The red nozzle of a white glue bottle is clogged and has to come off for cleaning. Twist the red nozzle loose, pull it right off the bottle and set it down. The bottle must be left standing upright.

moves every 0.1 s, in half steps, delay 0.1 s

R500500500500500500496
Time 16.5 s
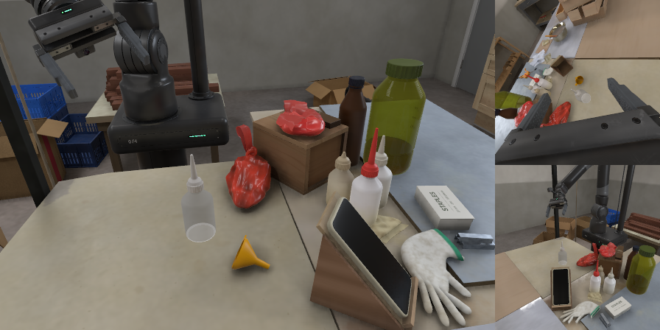C529 R447535380560558445423523441110e425442493

R512500501500496500500
R531500501501492502489
R559502503500486504500
R585504507501480506480
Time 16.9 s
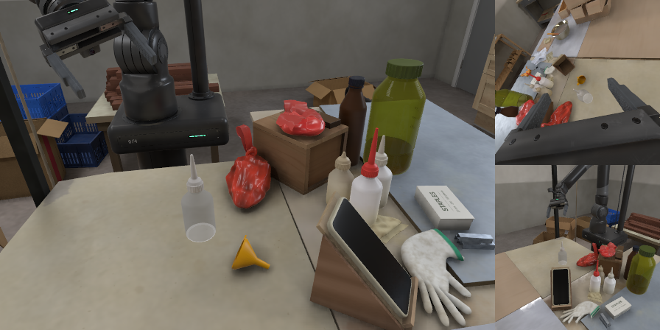C529 R451535380562559447425523438109e425442493

R601506508501476511500
R609506506501474513487
R611506505501472515500
R610508508501472515491
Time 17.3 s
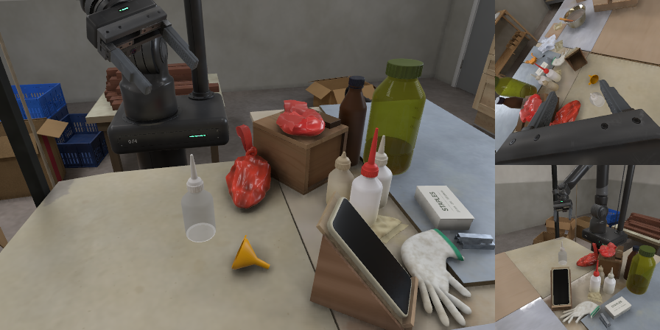C529 R473536381565564459436518426082e426442489

R610506508498474514500
R609506506496474511491
R609504506497472512500
R609506506500472518492
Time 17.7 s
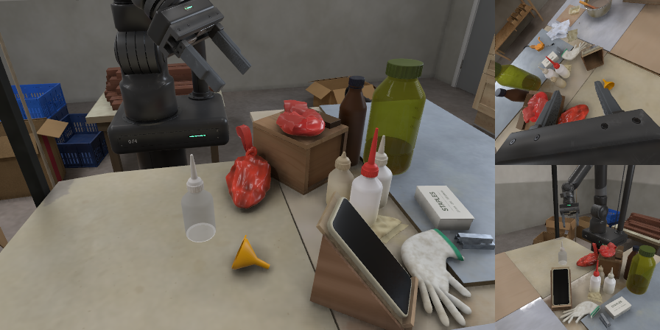C529 R493537383565569469448511415065e428443481

R607508507504472527500
R603512507507472539500
R599512509508472549500
R596510506507472558500
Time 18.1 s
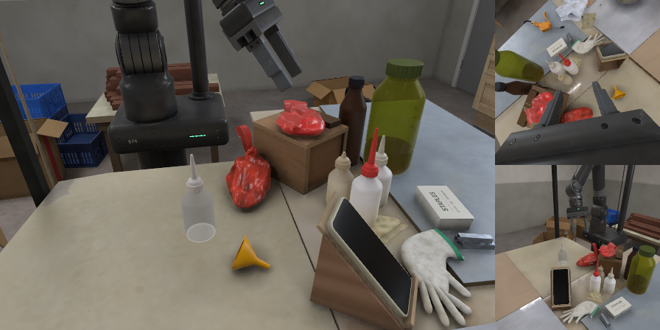C529 R518540384552584486467505406057e435446469

R593512505507472561500
R594514502505472557500
R591520501503472549500
R587528501502472537500
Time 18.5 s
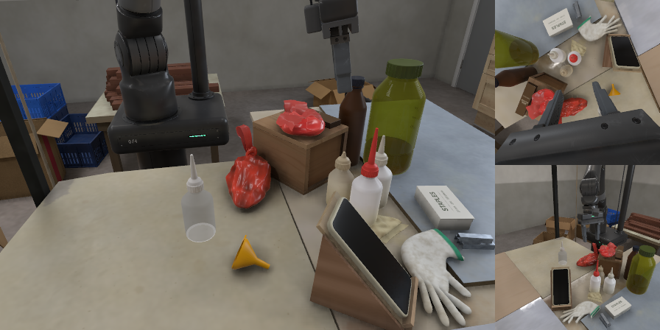C529 R539542385515599498487500401057e455455453

R570532503502476523500
R547528502501482511500
R524518500500490504500
R509508500
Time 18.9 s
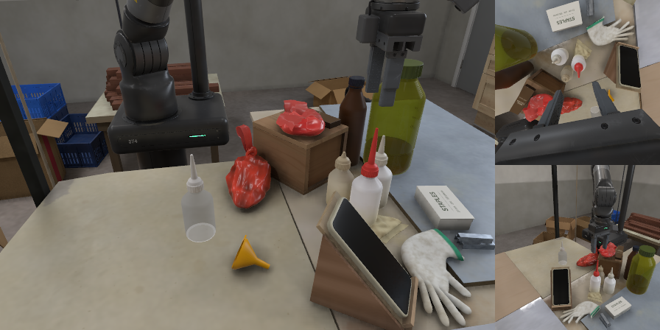C529 R552548386500600500502500400057e472468444

hold
hold
R500502500499500498497
R501514497
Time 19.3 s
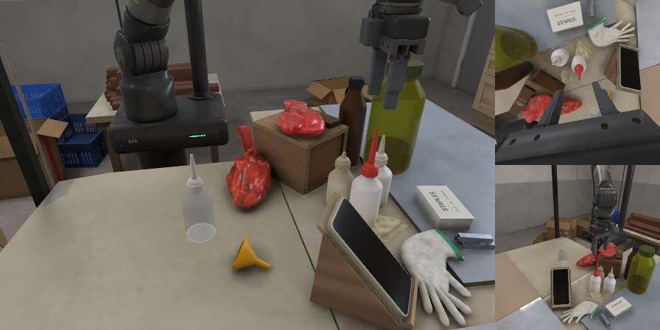C529 R552549386500600500503500400057e473469444

R503530496500500500500
R505554496501500502494
R505574497500500500490
R504588498
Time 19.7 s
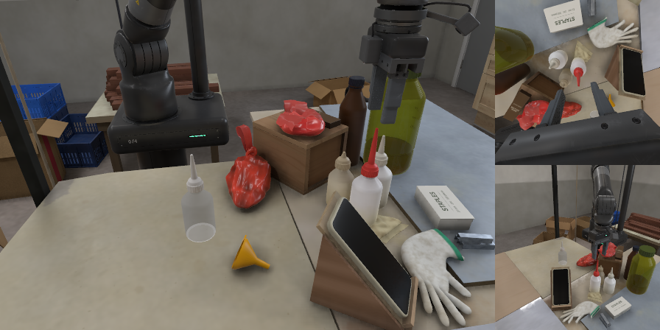C529 R553555385500600500503500400051e475471443

R502590499500500500497
R502584499
R500568500
R498548501e504514485
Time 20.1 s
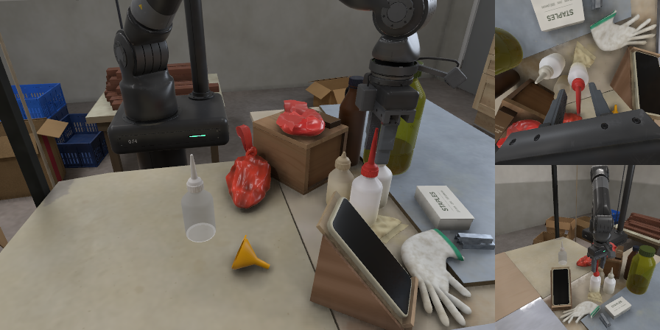C529 R554575385499600501503501400044e479476439

R498532501
R499514498
hold
R500500500
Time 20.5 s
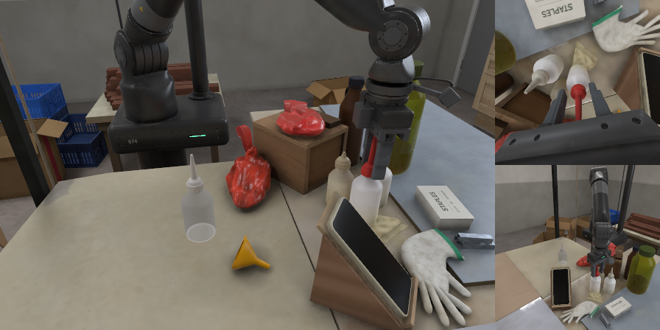C529 R553581385500600500503500400044e480478437

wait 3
R496504500
R494508501500500500460
R496506500500500500460
R498504501500500500460
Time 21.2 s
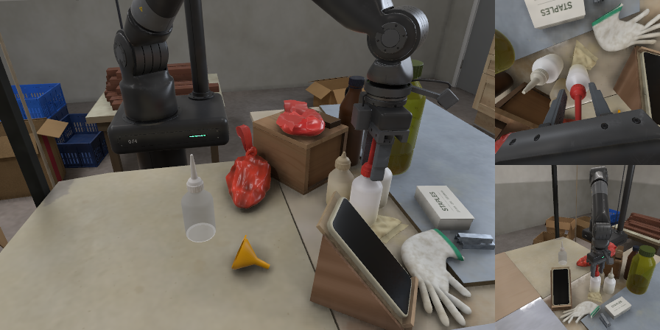C529 R553582385500600500503500400044e480478437

hold
R500504500500500500464
hold
R498506501
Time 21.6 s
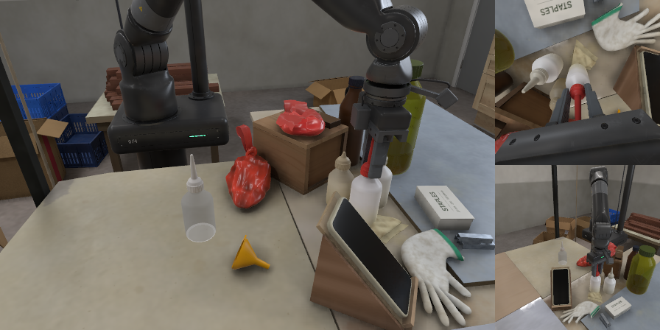C529 R553582385500600500503500400028e480478437

R498512501
R498518501
R498524501
R496530502
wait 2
R496536502
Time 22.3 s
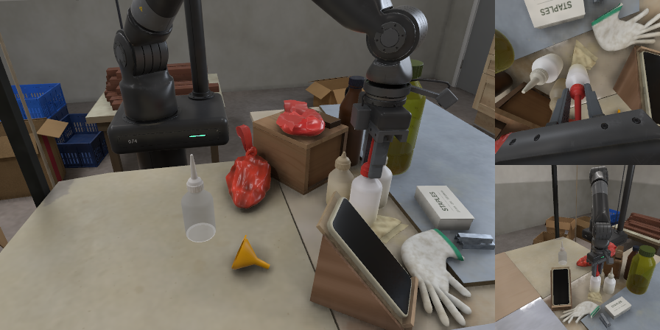C529 R553582385500600500503500400028e480478437

R495542503
R495546503500498500500
R495548503500494500500
R495548503502490499500
R495548503502488499500
R495548503501488502500
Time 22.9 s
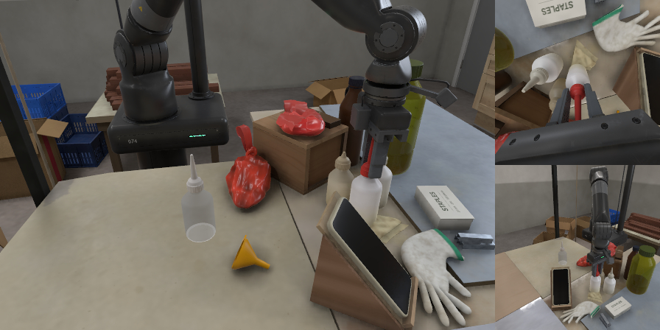C529 R553582385500600500505500400028e480478437

R496548502501486502500
R495548503502484499500
R495548503502484499500
R495548503502482499500
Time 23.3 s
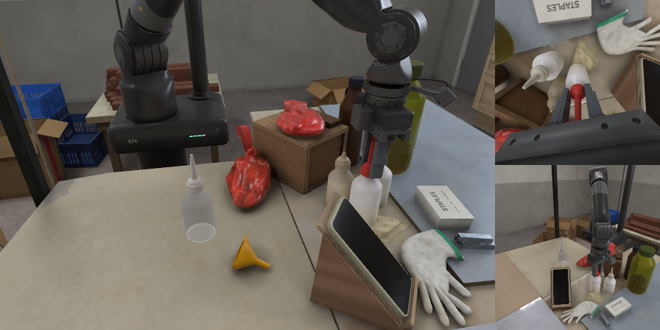C529 R553582385500600500514500401028e479478436

R496548502503480501500
R496548502502478499500
R495548503502478499500
R495548503502474499500
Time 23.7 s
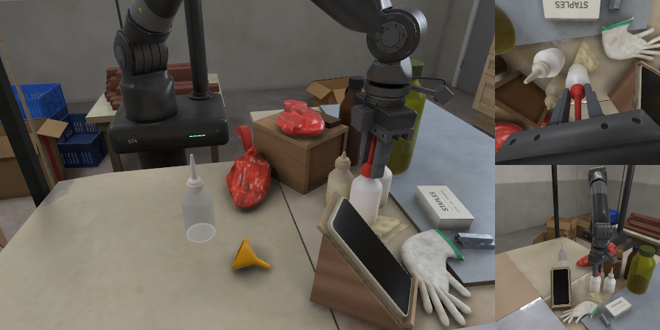C529 R553582385500600500526500403028e479479436

R496548502502470499500
R496546502503466501500
R496544502503462501500
R496542502502458499500
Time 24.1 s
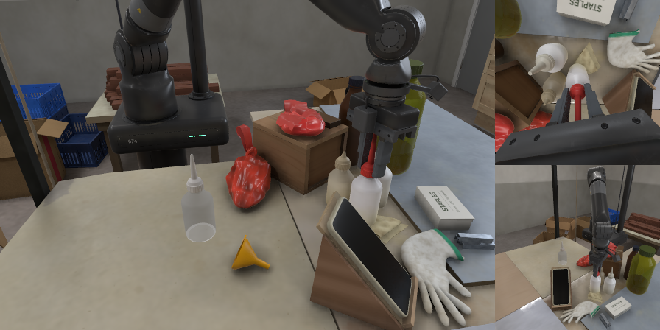C529 R553582385500600499544500410028e478479434

R496538502502456499500
R496538502502446499500e488518470
R497536499504434500500
R497534499504422500500
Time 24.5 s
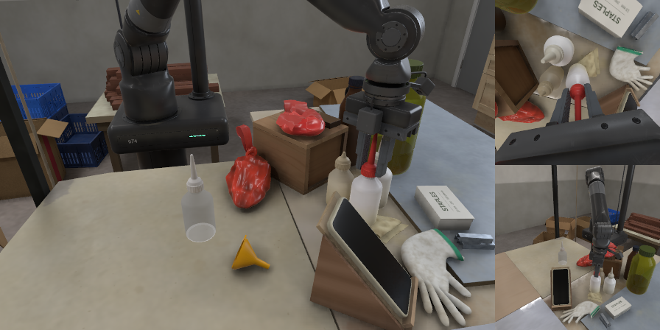C529 R553582385500600499571499429028e475479432

R498534501502416499500
R498532501502424499500
R497532499504438500500
R497532499504464500500
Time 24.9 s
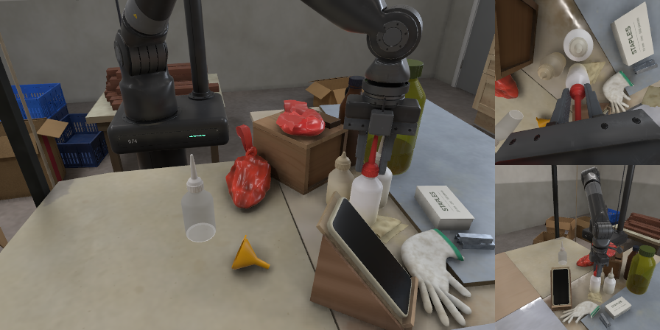C529 R552581385500600499597500477028e472481428

R498532501502486499500
hold
R500532500503498501500
hold
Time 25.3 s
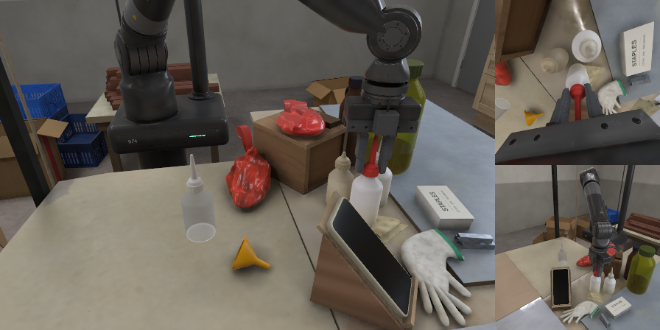C529 R552581385500600499600500492028e471481427

hold
R498530501502474499500
R498530501502444499500
R498528501504416500500e484526466
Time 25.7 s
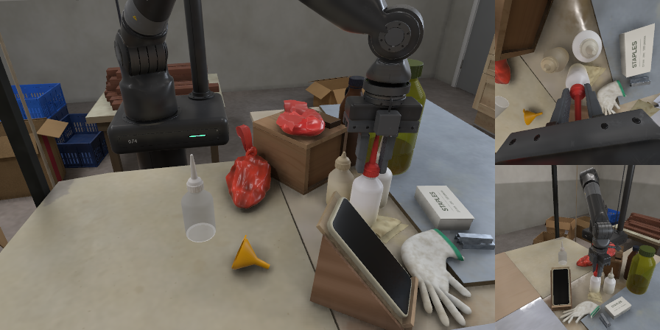C529 R553581385500600499600500499028e471481426

R500528500504400500500e481530460
R500526500504390500500e481532460
R500526500503388501500e483532464
R501524502504388500500
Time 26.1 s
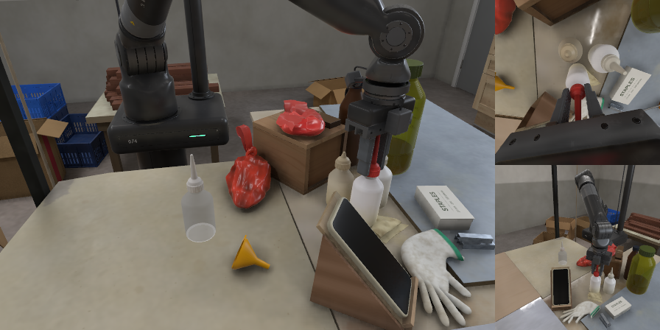C529 R552581385500600499579501562028e467485421

R501524502504388500500
R501524502503386501500
R499522503503386501500e482534466
R499522503504388500500
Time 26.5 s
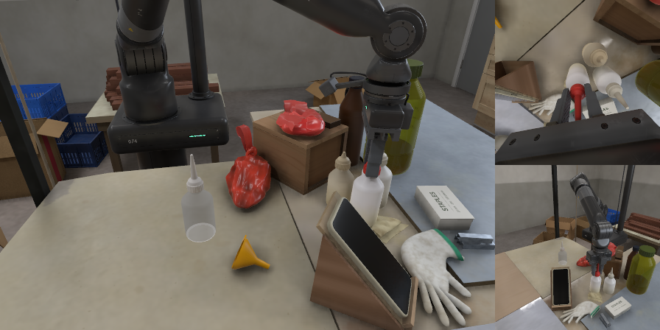C529 R552581385500600499520501598028e463489416

R501520502504388500500
R501520502503388501500
R501518502503388501500e486538471
R499518503504388500500e486540469
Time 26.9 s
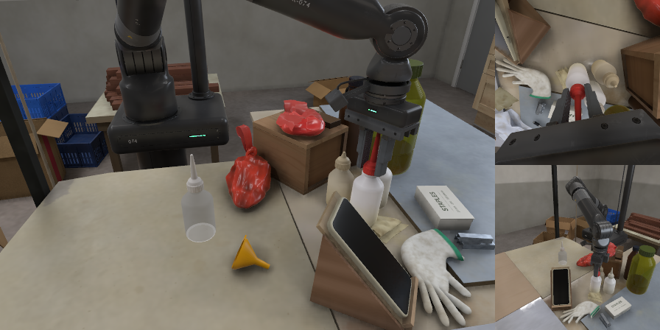C529 R552581385500600499444501583028e460494411

R499518503504386500500e487538473
R499516503503386501500e489536476
R501514502503390501500e492536477
R501514502503400501500e492534479
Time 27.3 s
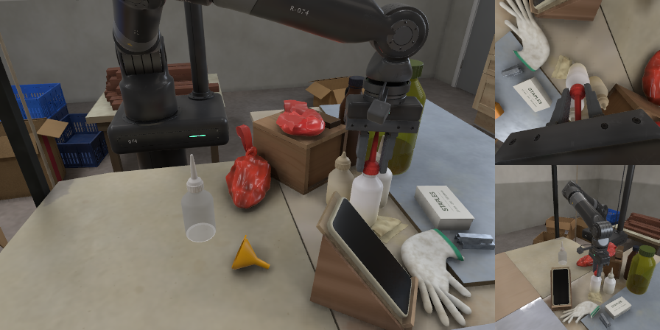C529 R552581385500600499400500506028e457500406

R499512503503412501500
R499512503502432499500
R499510503502452499500
R501506502501474502500
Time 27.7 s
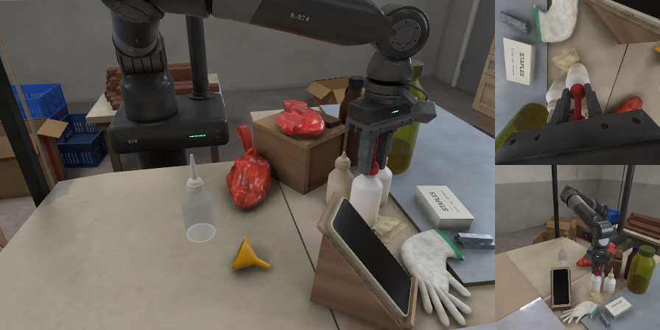C529 R553581385500600500415500447028e456504403

R500504500501490502512
hold
R497502499
hold
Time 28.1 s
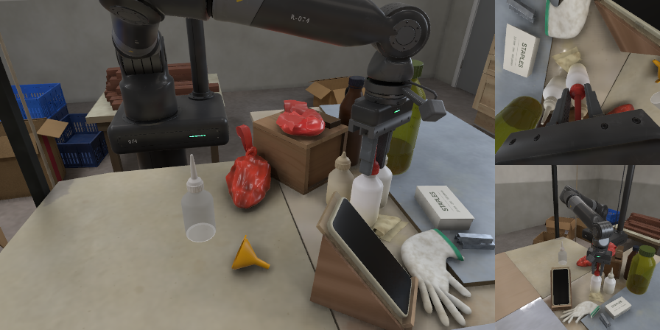C529 R553581385500600500422500437028e456505403

hold
hold
R500502500500502500500
R500498500500508500500
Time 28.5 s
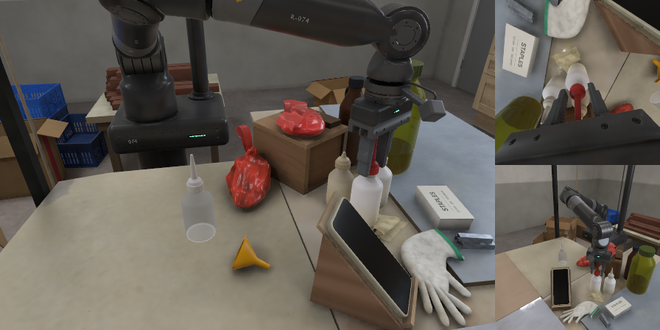C529 R553581385500600500422500437040e455505403

R500494500500518500500
R500494500500542500500
R500498500498566501500e503486507
R500498500498588501500e505482511
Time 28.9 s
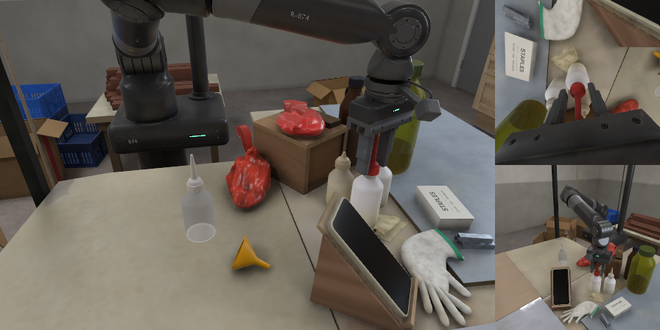C529 R553580385500600500413500450040e456504404

R500498500498604501500e508476516
R500498500500612500500e509472520
R500500500498614501500e509472520
R500500500498614501500
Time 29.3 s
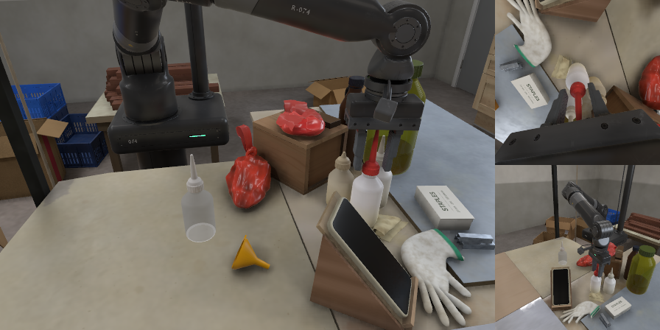C529 R553580385500600500400500509040e457499407

R501500502498612501500
R500500500497612499500
R500498500498612501500e513474523
R497498499500614500500e512478521
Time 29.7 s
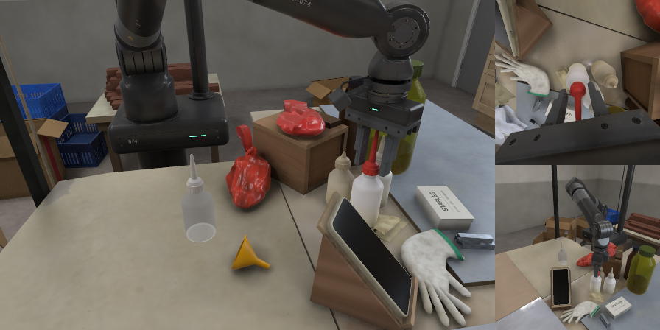C529 R553580385500600500447500585040e461493412

R500500500500614500500e513478523
R500498500498612501500e516476525
R500500500498612501500e517478527
R500498500498614501500e517478527
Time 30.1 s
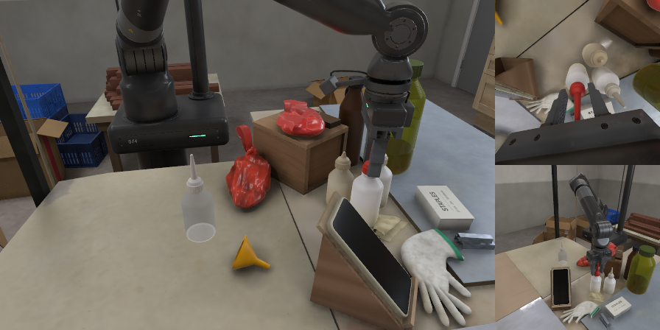C529 R553580385500600500526500597040e464488416

R500500500498614501500
R500498500498612501500
R498500501500612500500
R500498500497614499500
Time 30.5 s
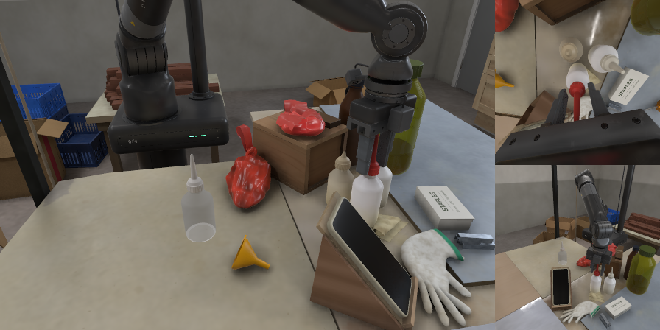C529 R553580385499600500588500547040e468484422

R500500500498614501500e518486525
R501498502498612501500e517488523
R497500499498610501500
R501498502498598501500
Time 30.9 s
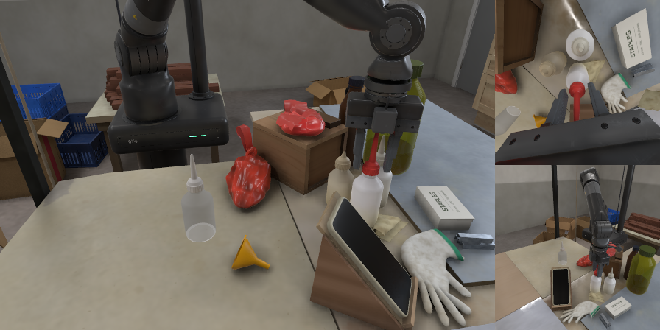C529 R552580385500600500594500467040e472481428

R500500500500582500497
R500502500499558498497
R500504500500538500497
R500504500500518500497
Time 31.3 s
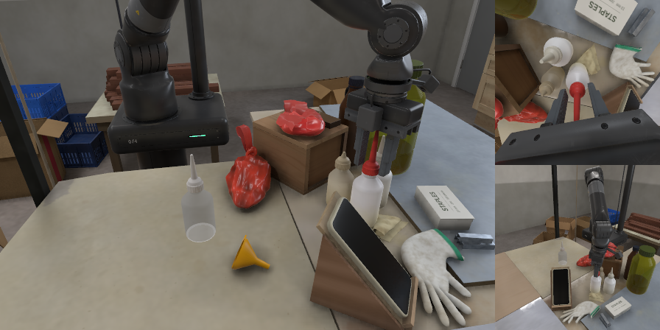C529 R553580385500600500559500420040e475479433

R500502500500506500497
hold
R500500500500498500463
hold
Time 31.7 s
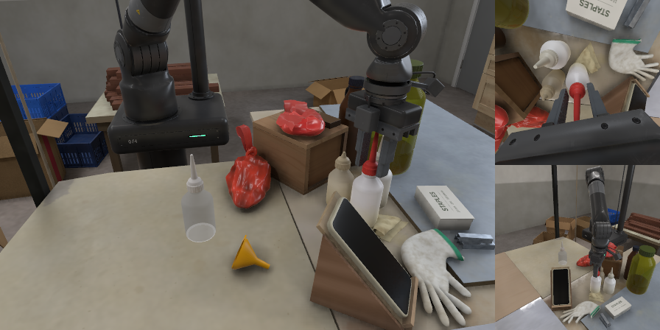C529 R553581385500600500552500415037e476479433

hold
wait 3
R498506501
R498514501500498500500
R498516501500486500500
